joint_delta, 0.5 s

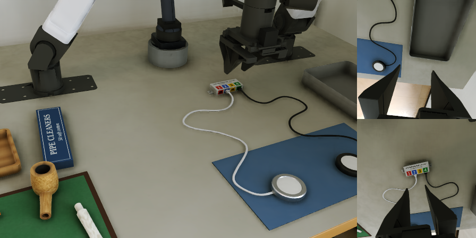R joints 62 33 73 74 91 59, 212 65 73, 2 -1 -100, -5 100 -1, 40. L joints 1 25 73 82 90 1, 398 296 126, 0 0 -100, -2 100 0, 75. Camera 837 -354 439, -75 35 -56, 39 92 6

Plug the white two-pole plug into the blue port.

done
